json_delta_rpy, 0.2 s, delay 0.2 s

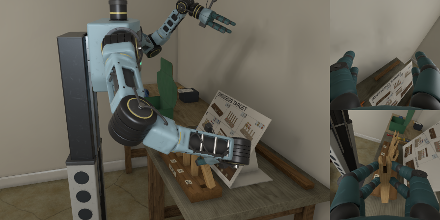R 327 -228 197, -26 86 -44, 89 39 23, 15, tips 19 -16 130, 19 15 131, -19 16 131, -19 -16 131. L 504 217 567, 80 -45 -41, -45 -89 9, 112, tips 19 66 131, 19 -66 131, -19 -66 131, -19 66 131. Base. Camera 145 -1137 669, 6 94 -33, 100 -6 0

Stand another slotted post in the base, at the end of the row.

{"right": {"position": {"x": -0.2, "y": 3.1, "z": -3.6}, "rotation": {"roll": 2.3, "pitch": 4.1, "yaw": -3.1}, "grip": 0.00, "thumb": {"thumb_x": 0.0, "thumb_y": -2.1, "thumb_z": 1.0}, "index": {"index_x": 0.0, "index_y": 2.0, "index_z": 2.0}, "middle": {"middle_x": 0.0, "middle_y": 2.0, "middle_z": 2.0}, "ring": {"ring_x": 0.0, "ring_y": -2.0, "ring_z": 2.0}}}
